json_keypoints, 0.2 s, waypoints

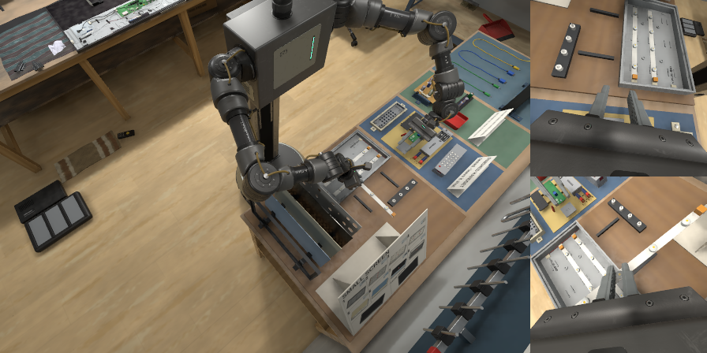R 559 -12 143, 32 56 -76, 87 -49 0, 13. L 569 293 96, -6 -70 -71, -100 8 0, 33. Base. Camera 689 -577 1121, -36 26 -90, 64 77 -3
{"right": {"points": [520.2, -79.4, 234.3, 544.4, -4.2, 142.6, 572.8, -20.3, 142.6]}, "left": {"points": [576.2, 377.9, 180.7, 542.9, 295.5, 95.8, 595.8, 291.1, 95.9]}, "base": [0.0, 0.0, 0.000]}

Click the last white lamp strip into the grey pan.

{"right": {"points": [492.0, -63.9, 221.7, 506.9, 13.6, 130.1, 535.0, 2.3, 130.1]}, "left": {"points": [576.2, 378.0, 180.4, 542.9, 295.6, 95.5, 595.8, 291.2, 95.6]}}
